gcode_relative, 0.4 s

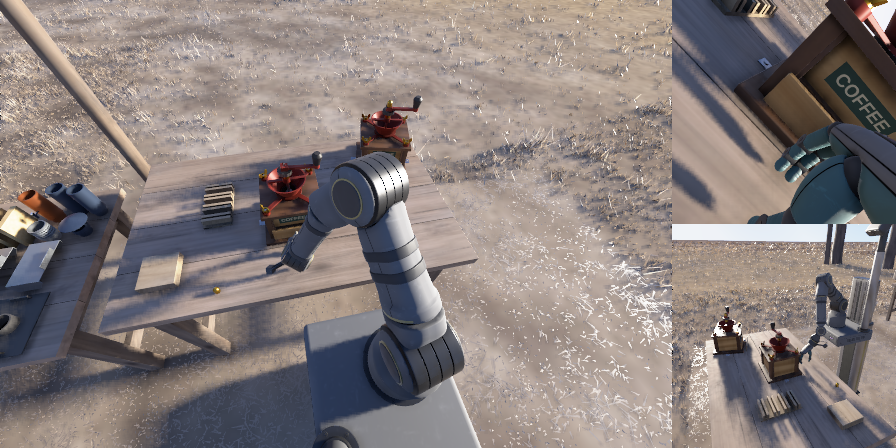R 421 189 801, 0 0 -100, 100 0 0, 44, tips 13 11 105, 18 67 105, 3 68 106. Base. Head -11 54. Camera 11 145 1525, 57 -12 -81, -20 -98 0

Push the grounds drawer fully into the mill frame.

G91 G1 X-1.7 Y0.0 Z2.1 A0.0 B0.0 C0.0 S42.2
M100 (thumb) 0.0 2.5 0.0
M100 (index) 0.0 -2.6 0.0
M100 (middle) 0.8 -3.0 -0.8
